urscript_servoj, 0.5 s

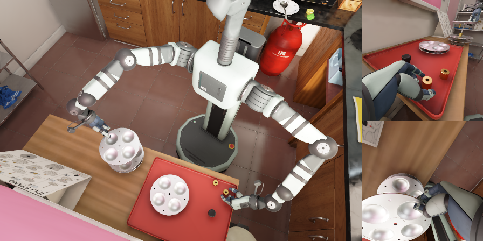R joints 117 22 22 50 38 -81 54, 582 -252 151, -4 88 -47, -22 -47 -85, 0, tips 12 30 104, 19 39 104, 5 40 104, -8 36 47. L joints 124 80 16 95 -1 -41 -54, 420 324 23, -20 -74 -64, -96 26 0, 24, tips 13 -14 105, 12 -64 105, 5 -37 62, -8 -34 55. Torso joints 674. Base. Camera 707 274 1049, -39 -30 -87, -62 78 0
servoj([2.0393, 0.3887, 0.3841, 0.8710, 0.6590, -1.4050, 0.9424]) # right
rq_move(255) # right
set_thumb([0.012, 0.030, 0.104]) # right
set_index([0.019, 0.039, 0.104]) # right
set_middle([0.005, 0.040, 0.104]) # right
set_ring([-0.008, 0.036, 0.047]) # right
servoj([2.1560, 1.3895, 0.2855, 1.6653, -0.0138, -0.7209, -0.9416]) # left
rq_move(180) # left
set_thumb([0.013, -0.014, 0.105]) # left
set_index([0.012, -0.064, 0.105]) # left
set_middle([0.005, -0.037, 0.062]) # left
set_ring([-0.008, -0.034, 0.055]) # left
set_torso([0.674])
set_base([0.000, 0.000, 0.0000])

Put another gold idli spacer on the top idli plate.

servoj([2.0228, 0.4031, 0.4033, 0.8814, 0.6567, -1.3814, 0.9391]) # right
set_thumb([0.017, 0.058, 0.090]) # right
set_index([0.015, 0.025, 0.097]) # right
set_middle([0.003, 0.027, 0.095]) # right
set_ring([-0.008, 0.035, 0.047]) # right
servoj([2.1635, 1.3917, 0.2833, 1.6673, -0.0082, -0.7210, -0.9431]) # left
rq_move(222) # left
set_thumb([0.013, -0.024, 0.105]) # left
set_index([0.012, -0.055, 0.105]) # left
set_base([0.000, 0.000, -0.0001])
